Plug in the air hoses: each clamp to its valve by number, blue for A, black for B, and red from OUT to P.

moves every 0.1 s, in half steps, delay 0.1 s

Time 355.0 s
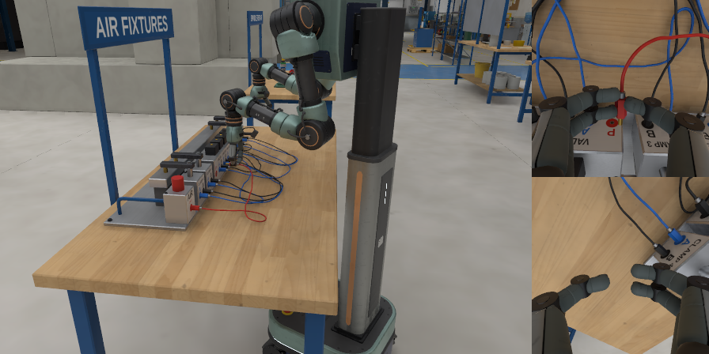C522 R495617735500600500415500447023t500479629i512519631m488519631e557577688 L473629600500600500484500401005t500512631i512492631m488490631e539588558

L496502506506500500500
L490508512512500498500
L487520514514500498500
L483532515514500498500
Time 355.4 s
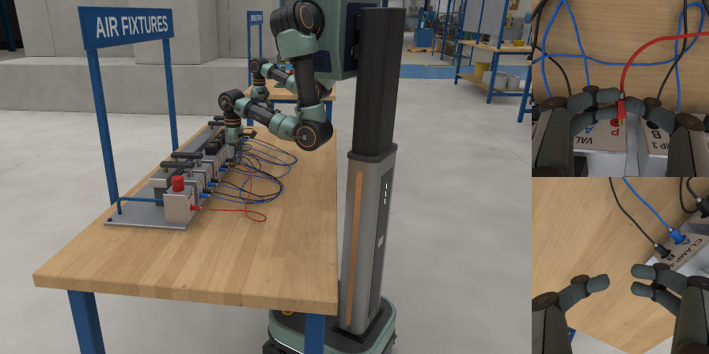C522 R495617735500600500415500447023t500479629i512519631m488519631e557577688 L472631602501600505484505401005t500512631i512492631m488490631e536588556

L484538511
L488540504
L494530502
L496518500
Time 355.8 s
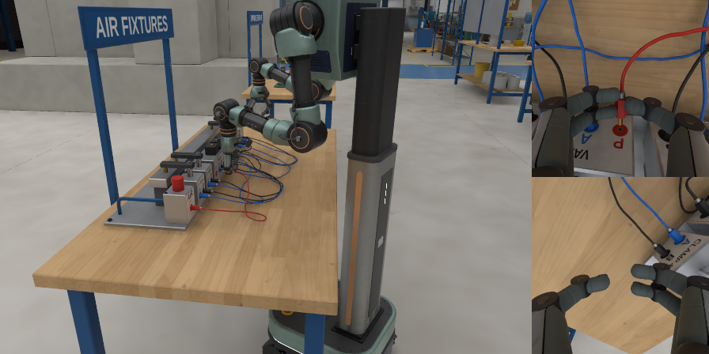C522 R495617735500600500415500447023t500479629i512519631m488519631e557577688 L468639604502600509484509402005t500512631i512492631m488490631e532589552

hold
hold
Lt500475478i500519487m500524481
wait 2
L498500500502502500500
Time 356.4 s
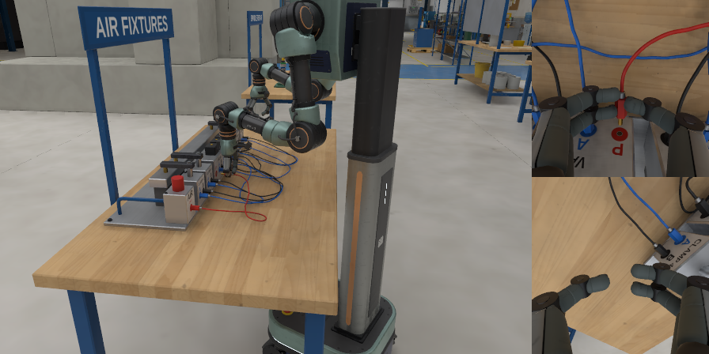C522 R495617735500600500415500447023t500479629i512519631m488519631e557577688 L468641604501600509484510402005t500512631i512492631m488490631e531589552

L494500500
L488500500
L484498501500502500500
L482498501
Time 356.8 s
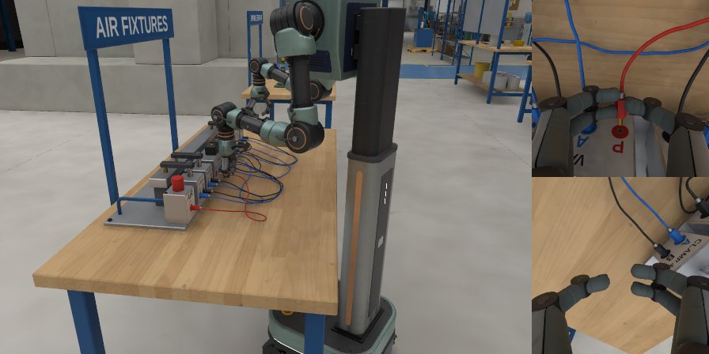C522 R495617735500600500415500447023t500479629i512519631m488519631e557577688 L466641605502599510483510402005t500512631i512492631m488490631e529589551

L482498503
L482498503
L482498503
L476498503
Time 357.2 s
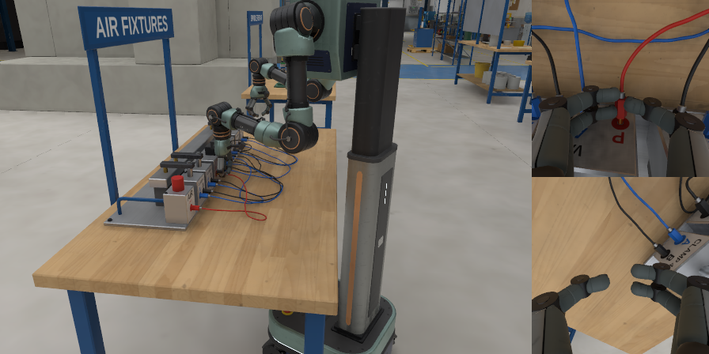C522 R495617735500600500415500447023t500479629i512519631m488519631e557577688 L462641605502599510482510402005t500512630i512492631m488490631e525589551

L466496505
L460496505
L454494508i500520484m500523484
L458496507
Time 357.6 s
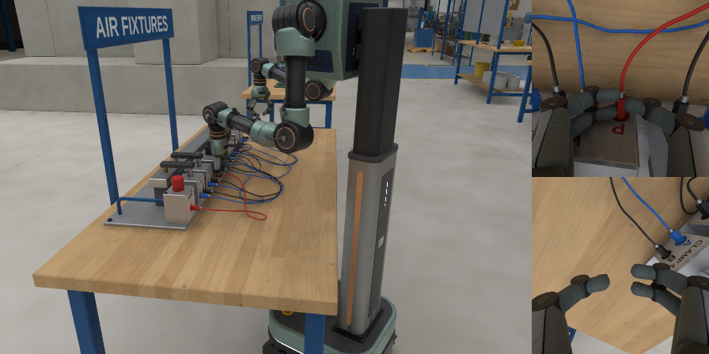C522 R496617735500600500415500447023t500479629i512519631m488519631e557577688 L460641606503599510482510402004t500512630i512492631m488489631e520590552

L456494508
L454494508
hold
hold
L470496505
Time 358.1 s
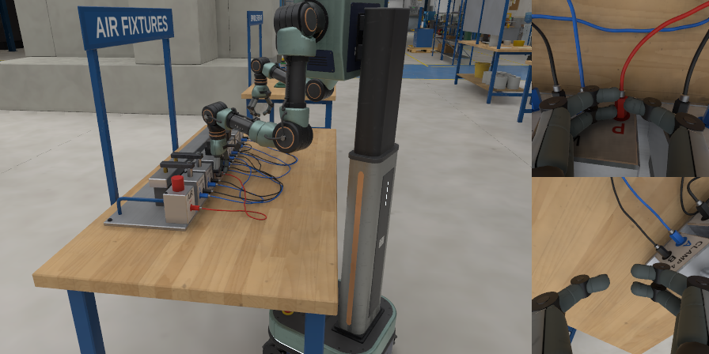C522 R496616734499600500415500447023t500479629i512519631m488519631e557577688 L460641606503599510482510402004t500512630i512492631m488490631e519590552

L482496505
L494498502
L506498500
L506500500
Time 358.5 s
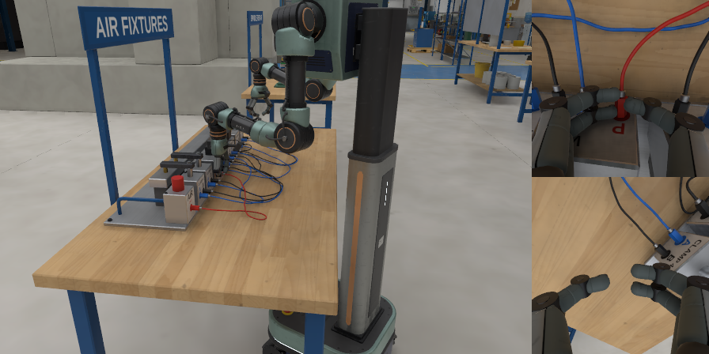C522 R495617735500600500415500447023t500479629i512519631m488519631e556577688 L460641606502599510482510402004t500512630i512492631m488490631e521590552

hold
hold
R502486500502500504500 Lt500480484i500516489m500518489
R498472500506500508500 Lt500493496i500506497m500507497
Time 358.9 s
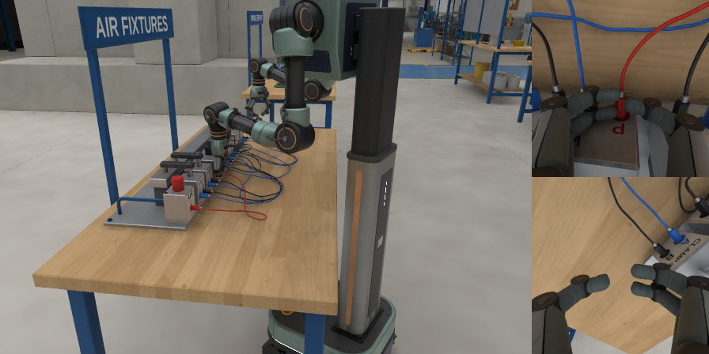C522 R494617735500600500415500447023t500479629i512519631m488519631e556577688 L460641606501599510482510402004t500512630i512492631m488490631e522590552

R496454500510500512500 Lt500501500i500499500m500499500
R494446498510500514500 L504500500t500502500i500498500m500498500
R492450498510500514500 L502498500t500503500i500496500m500496500
R494464498506500510500 L502496500t500504500i500495500m500495500
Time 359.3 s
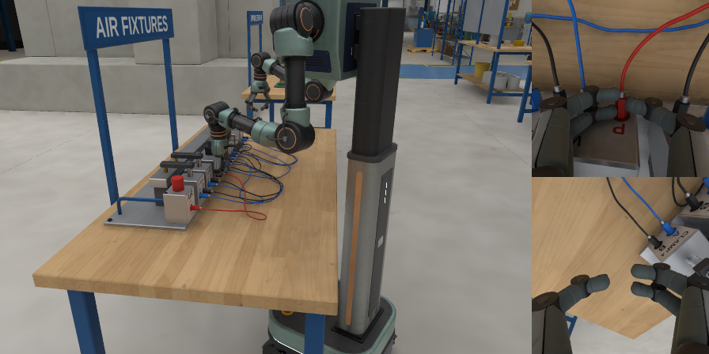C522 R493609735493600506415497447023t500479629i512519631m488519631e558578687 L460640606501599510482510402007t500514630i512491631m488489631e522590552

R498482500504500504500 L502486498t500509500i500490500m500492500
L504470496t500507499
L510454492t500503499m500496499
L514440488
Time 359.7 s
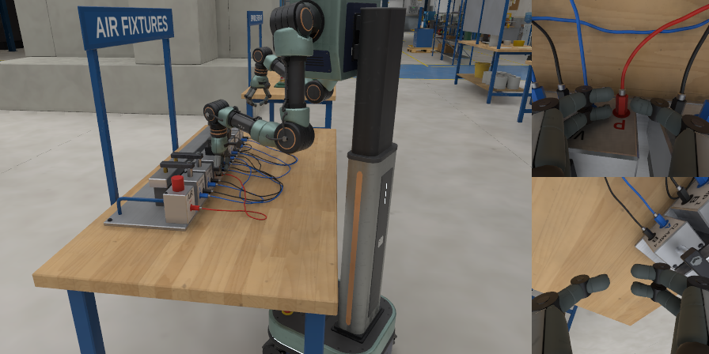C522 R492604735488599510416495447023t500479629i512519631m488519631e558579687 L460638605502599510482510402021t500521630i512483631m488482631e522590551

R504496498 L515432473
L508428458
R502498498 L498434448
L488440442
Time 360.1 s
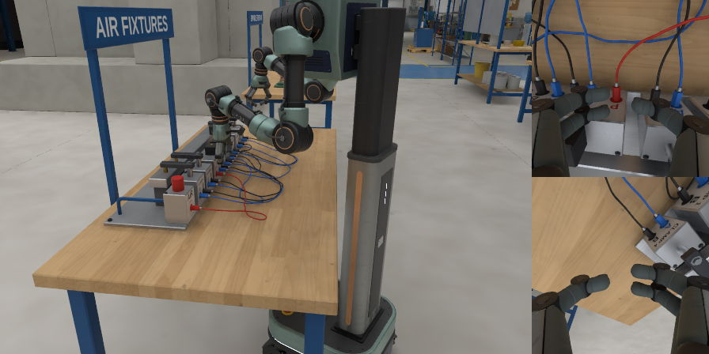C522 R492604735488599510416495447023t500479629i512519631m488519631e558579687 L462624600501599510482510402023t500521629i512481631m488481630e519588543

L486446442
L488456450
L491462460
L493466464
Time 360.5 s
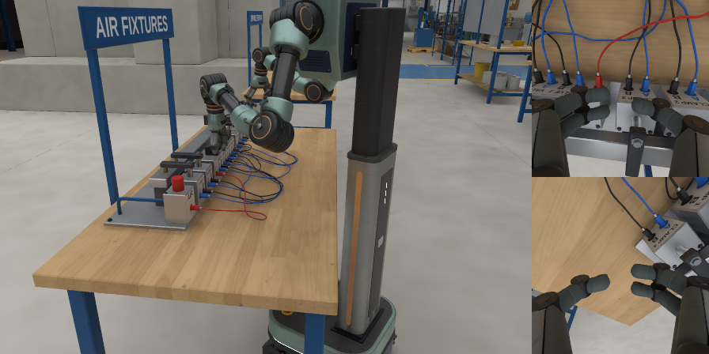C522 R492604735489599510416496447023t500479629i512519631m488519631e558579687 L460613589501599510482510402023t500521630i512480631m488481630e502576520

L493468466
L495470470
L495476474
R502498500 L497480480
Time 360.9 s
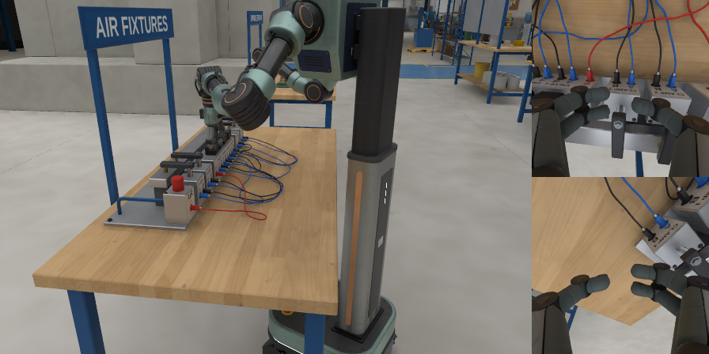C522 R492604735489599510416495447023t500479629i512519631m488519631e558579687 L458607582502599510482510402023t500521630i512480631m488481630e486553503

L500486488
hold
hold
hold
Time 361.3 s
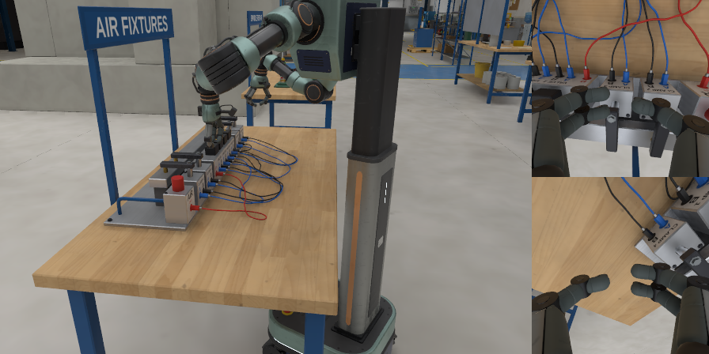C522 R492604735489599510416496447023t500479629i512519631m488519631e558579687 L457605580502599510482510402023t500521630i512480631m488481630e476533498

hold
hold
hold
L502496498
hold
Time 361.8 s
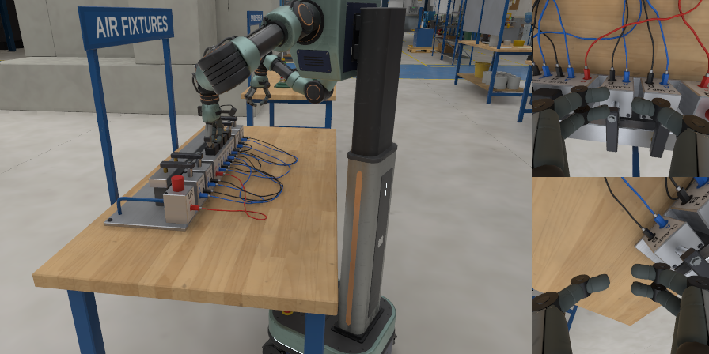C522 R492604735489599510416496447023t500479629i512519631m488519631e558579687 L457605580502599510482510402023t500521630i512480631m488481630e476533498

hold
hold
B497499500
B487494501
B473488501
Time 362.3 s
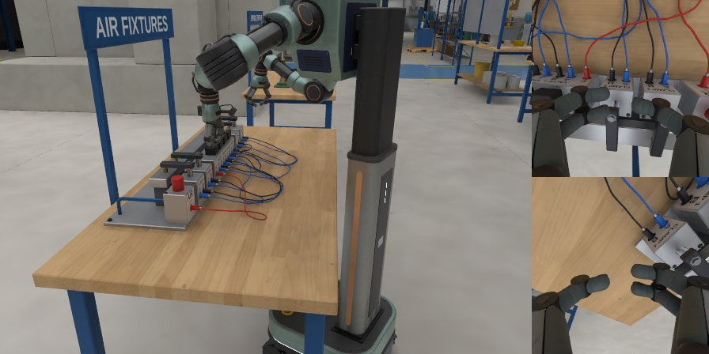C522 R492604735489599510416496447023t500479629i512519631m488519631e558579686 L457604580502599510482510402023t500521630i512480631m488481630e476531498

B459481502
B450477502
B447476502
B452479502
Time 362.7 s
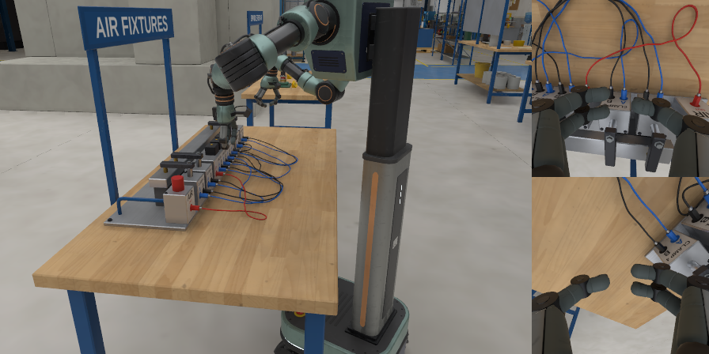C522 R507604731489599510416496446023t500479629i512519631m488519631e574579683 L473605576502599510483510402023t500521630i512480631m488481630e492530494

B463483501
B477489501
hold
hold
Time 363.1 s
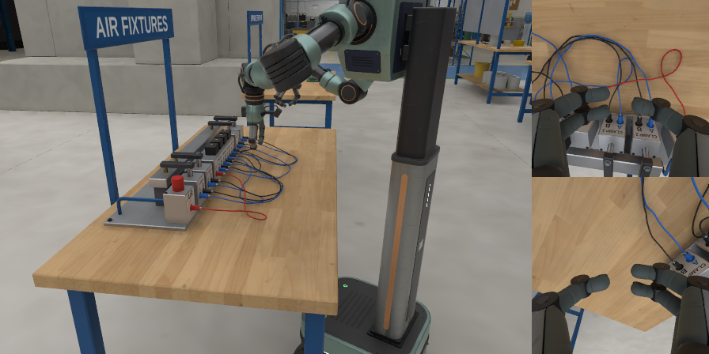C522 R527604727488599510416495446023t500479629i512519631m488519631e591579680 L493604571501599510483511402023t500521630i512480631m488481630e510531491

hold
hold
hold
hold
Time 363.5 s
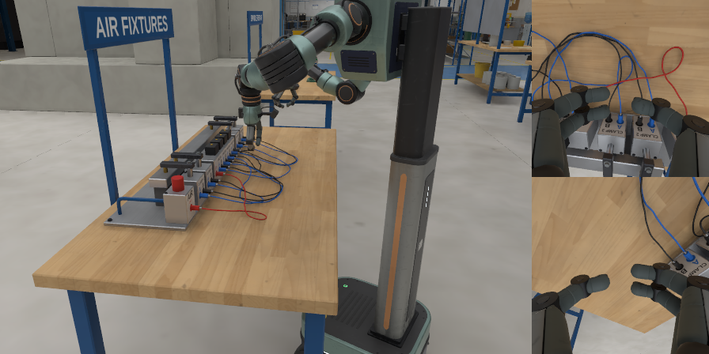C522 R523605728489599510416496446023t500479629i512519631m488519631e591579680 L490605572502599510483510402023t500521630i512480631m488481630e510531491

hold
hold
hold
hold
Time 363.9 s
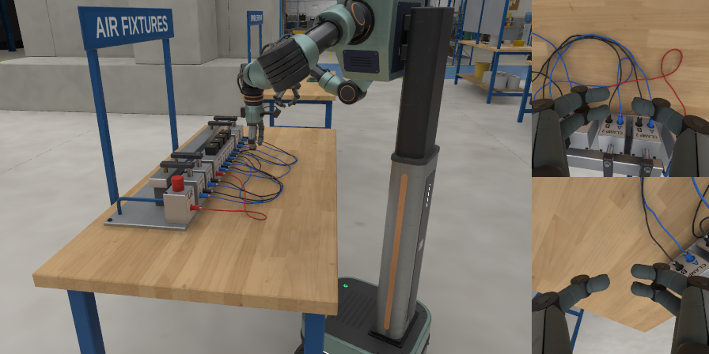C522 R525604727488599510416495446023t500479629i512519631m488519631e591579680 L491604572502599510483510402023t500521630i512480631m488481630e510531490

hold
hold
hold
hold
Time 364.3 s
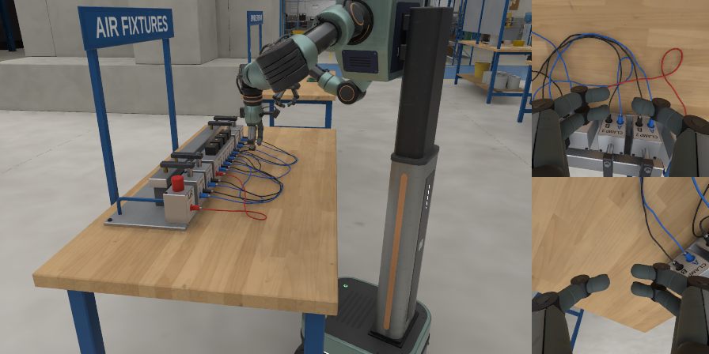C522 R525604727489599510416496446023t500479629i512519631m488519631e591579680 L491604572502599510483510402023t500521630i512480631m488481630e510531490

hold
hold
hold
hold
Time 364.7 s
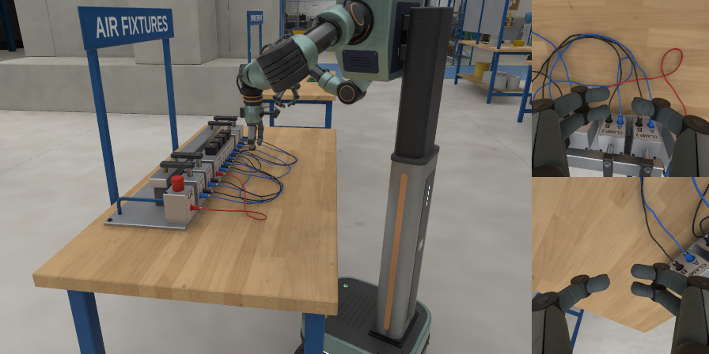C522 R525604727489599510416496446023t500479629i512519631m488519631e591579680 L491604572502599510483510402023t500521630i512480631m488481630e510531490

hold
hold
hold
hold
